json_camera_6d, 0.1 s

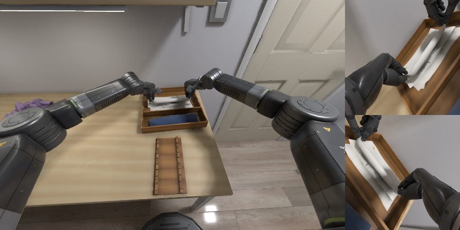R 94 -114 714, -3 55 83, -52 -72 46, 0, tips 15 40 125, 21 53 126, 4 49 127, -12 47 122, -28 49 110. L -120 -94 692, -3 55 83, -28 79 -54, 0, tips 14 -38 125, 23 -50 126, 3 -50 126, -12 -47 122, -28 -49 109. Base. Head -3 36. Camera 497, 1 -69 -72
{"right": {"position": [0.094, -0.114, 0.714], "rotation": [-0.851, 0.422, -0.311, -0.524, -0.719, 0.457], "gripper": 0.000, "thumb": [0.015, 0.040, 0.125], "index": [0.021, 0.053, 0.126], "middle": [0.004, 0.049, 0.127], "ring": [-0.012, 0.047, 0.122], "little": [-0.028, 0.049, 0.110]}, "left": {"position": [-0.120, -0.094, 0.692], "rotation": [0.958, 0.253, -0.133, -0.284, 0.794, -0.538], "gripper": 0.000, "thumb": [0.014, -0.038, 0.125], "index": [0.023, -0.050, 0.126], "middle": [0.003, -0.050, 0.126], "ring": [-0.012, -0.047, 0.122], "little": [-0.028, -0.049, 0.109]}, "base": [0.000, 0.000, 0.000], "head": [-0.053, 0.629]}

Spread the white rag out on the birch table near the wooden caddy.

{"right": {"position": [0.097, -0.117, 0.704], "rotation": [-0.852, 0.427, -0.302, -0.522, -0.737, 0.429], "gripper": 0.000, "thumb": [0.016, 0.054, 0.121], "index": [0.020, 0.045, 0.123], "middle": [0.005, 0.044, 0.124], "ring": [-0.012, 0.047, 0.121], "little": [-0.028, 0.049, 0.110]}, "left": {"position": [-0.120, -0.097, 0.682], "rotation": [0.957, 0.263, -0.119, -0.286, 0.810, -0.512], "gripper": 0.000, "thumb": [0.016, -0.052, 0.120], "index": [0.021, -0.041, 0.122], "middle": [0.004, -0.048, 0.125], "ring": [-0.012, -0.047, 0.122], "little": [-0.028, -0.049, 0.109]}, "base": [0.000, 0.000, 0.000], "head": [-0.053, 0.631]}
